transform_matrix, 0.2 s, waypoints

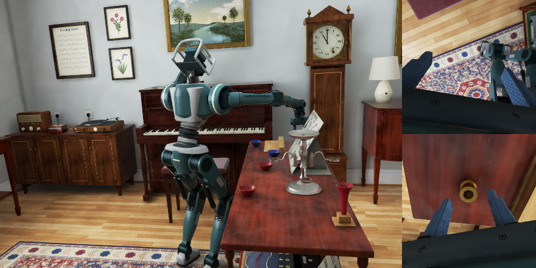R 568 -444 64, 0 1 -100, -78 62 0, 56. L 299 380 244, 0 -1 -100, -6 -100 1, 110. Base. Camera -1512 -1490 592, 71 67 -21, 67 -74 -6
right matrix: -0.620 -0.785 0.003 0.568 -0.785 0.620 0.006 -0.444 -0.007 0.002 -1.000 0.064; gripper: 0.056
left matrix: 0.998 -0.058 -0.004 0.299 -0.058 -0.998 -0.011 0.380 -0.003 0.011 -1.000 0.244; gripper: 0.110
base: 0.000 0.000 0.000

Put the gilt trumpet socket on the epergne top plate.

right matrix: -0.619 -0.785 0.002 0.566 -0.785 0.619 0.007 -0.447 -0.006 0.003 -1.000 0.039
left matrix: 0.998 -0.058 -0.004 0.299 -0.058 -0.998 -0.010 0.379 -0.003 0.011 -1.000 0.244
